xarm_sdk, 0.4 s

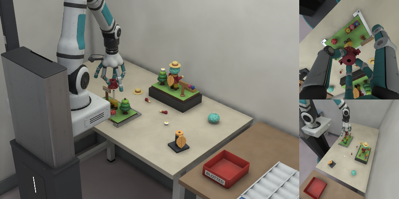R 416 151 171, 0 1 -100, 100 -3 0, 33, tips 0 -25 146, 90 -29 145, 14 20 146, -14 20 146, -93 -30 144. Base. Camera -848 -1222 1176, 64 57 -51, 67 -74 2
arm.set_servo_cartesian([416.1, 151.1, 171.4, 179.7, -0.3, 88.1])
arm.set_gripper_position(178)
arm.move_thumb(0.0, -24.9, 145.8)
arm.move_index(89.7, -29.1, 145.0)
arm.move_middle(14.4, 19.6, 146.0)
arm.move_ring(-14.4, 19.7, 145.8)
arm.move_little(-92.6, -30.1, 144.2)
base.move(0.0, 0.0, 0.0)

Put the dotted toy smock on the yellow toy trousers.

arm.set_servo_cartesian([417.0, 149.1, 158.6, 180.2, 0.0, 88.6])
arm.set_gripper_position(98)
arm.move_thumb(0.0, -16.9, 142.4)
arm.move_index(89.7, -29.3, 145.0)
arm.move_middle(10.2, 13.9, 143.2)
arm.move_ring(-10.0, 13.8, 142.7)
arm.move_little(-93.0, -30.2, 143.9)
base.move(0.0, 0.1, 0.0)
